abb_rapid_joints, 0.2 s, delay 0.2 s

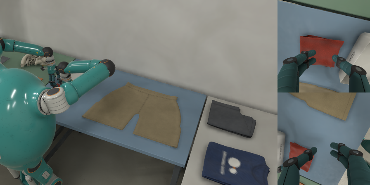R joints 104 37 -92 118 -100 72 74, 365 -4 913, 18 3 -98, -84 -51 -17, 34, tips 0 -26 146, 12 25 147, -12 25 147. L joints 72 66 -70 104 -91 68 71, 458 201 865, 3 -21 -98, 95 32 -4, 42, tips 0 31 146, 12 -29 147, -12 -28 147. Torso joints 478. Base. Camera -746 -1059 2093, 71 36 -60, 51 -85 9
T_ROB_R: MoveAbsJ [104.2,37.2,-92.0,118.0,-99.9,71.6,73.8], vmax, fine, tool0;
T_ROB_R: g_MoveTo 34.1;
T_ROB_R: Set_thumb [0.0,-26.3,145.5];
T_ROB_R: Set_index [11.5,25.0,146.6];
T_ROB_R: Set_middle [-11.5,24.9,146.6];
T_ROB_L: MoveAbsJ [72.0,65.6,-70.2,103.9,-91.3,68.3,71.1], vmax, fine, tool0;
T_ROB_L: g_MoveTo 41.9;
T_ROB_L: Set_thumb [0.0,30.8,145.8];
T_ROB_L: Set_index [11.5,-28.5,146.8];
T_ROB_L: Set_middle [-11.5,-27.9,146.5];
Set_torso [478.1];
Set_base [0.0,0.0,0.0];

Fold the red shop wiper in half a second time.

T_ROB_R: g_MoveTo 34.2;
T_ROB_R: Set_thumb [0.0,-26.4,145.5];
T_ROB_R: Set_index [11.5,25.1,146.6];
T_ROB_R: Set_middle [-11.5,25.0,146.6];
T_ROB_L: MoveAbsJ [79.2,50.1,-74.1,92.9,-95.3,77.0,83.5], vmax, fine, tool0;
T_ROB_L: g_MoveTo 32.4;
T_ROB_L: Set_thumb [0.0,23.2,144.0];
T_ROB_L: Set_index [11.5,-22.4,145.5];
T_ROB_L: Set_middle [-11.5,-22.5,145.3];
Set_base [0.0,0.1,0.0];
